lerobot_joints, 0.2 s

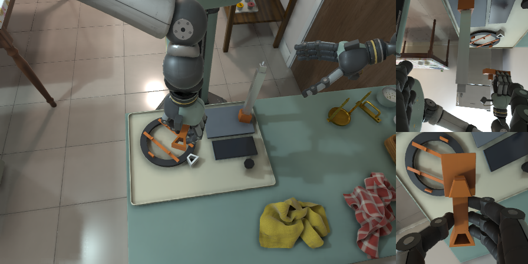R joints 123 35 -120 110 -72 21 101, 507 -192 221, 0 0 -100, 49 87 0, 13, tips 0 -17 144, 23 15 147, 0 14 147, -23 14 147. L joints 106 65 -108 107 -52 58 -51, 441 173 278, -31 -79 -53, 93 -36 0, 126, tips 0 76 145, 23 -74 147, 0 -74 147, -23 -74 147. Torso joints 734. Base. Camera 827 -273 806, -46 17 -87, 28 96 4
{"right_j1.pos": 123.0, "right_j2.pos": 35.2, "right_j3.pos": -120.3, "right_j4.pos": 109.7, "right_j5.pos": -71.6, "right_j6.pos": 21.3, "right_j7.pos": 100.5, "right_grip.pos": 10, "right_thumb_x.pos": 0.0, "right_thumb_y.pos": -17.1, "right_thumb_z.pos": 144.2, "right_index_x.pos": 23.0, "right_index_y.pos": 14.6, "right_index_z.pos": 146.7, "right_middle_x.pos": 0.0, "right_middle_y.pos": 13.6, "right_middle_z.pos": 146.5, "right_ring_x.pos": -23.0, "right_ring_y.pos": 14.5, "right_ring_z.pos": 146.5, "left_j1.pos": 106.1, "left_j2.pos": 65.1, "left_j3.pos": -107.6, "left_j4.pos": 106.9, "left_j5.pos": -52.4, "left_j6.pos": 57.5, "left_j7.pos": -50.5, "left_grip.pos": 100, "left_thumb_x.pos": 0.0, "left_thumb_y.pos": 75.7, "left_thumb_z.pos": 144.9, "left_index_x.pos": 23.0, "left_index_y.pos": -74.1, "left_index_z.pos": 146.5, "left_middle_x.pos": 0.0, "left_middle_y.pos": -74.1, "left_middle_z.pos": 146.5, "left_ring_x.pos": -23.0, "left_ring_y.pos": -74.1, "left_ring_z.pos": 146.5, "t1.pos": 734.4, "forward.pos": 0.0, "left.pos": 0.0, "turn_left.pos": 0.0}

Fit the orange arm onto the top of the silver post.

{"right_j1.pos": 126.0, "right_j2.pos": 31.9, "right_j3.pos": -118.2, "right_j4.pos": 111.8, "right_j5.pos": -71.4, "right_j6.pos": 25.0, "right_j7.pos": 89.6, "right_grip.pos": 0, "right_thumb_x.pos": 0.0, "right_thumb_y.pos": 14.4, "right_thumb_z.pos": 126.3, "right_index_x.pos": 23.0, "right_index_y.pos": -2.7, "right_index_z.pos": 139.4, "right_middle_x.pos": 0.0, "right_middle_y.pos": -3.5, "right_middle_z.pos": 139.4, "right_ring_x.pos": -23.0, "right_ring_y.pos": -4.4, "right_ring_z.pos": 138.5, "left_j1.pos": 106.0, "left_j2.pos": 65.1, "left_j3.pos": -107.6, "left_j4.pos": 106.9, "left_j5.pos": -52.4, "left_j6.pos": 57.5, "left_j7.pos": -50.5, "left_grip.pos": 100, "left_thumb_x.pos": 0.0, "left_thumb_y.pos": 75.8, "left_thumb_z.pos": 144.9, "left_index_x.pos": 23.0, "left_index_y.pos": -74.1, "left_index_z.pos": 146.5, "left_middle_x.pos": 0.0, "left_middle_y.pos": -74.1, "left_middle_z.pos": 146.5, "left_ring_x.pos": -23.0, "left_ring_y.pos": -74.1, "left_ring_z.pos": 146.5, "t1.pos": 734.9, "forward.pos": -0.1, "left.pos": 0.0, "turn_left.pos": 0.0}
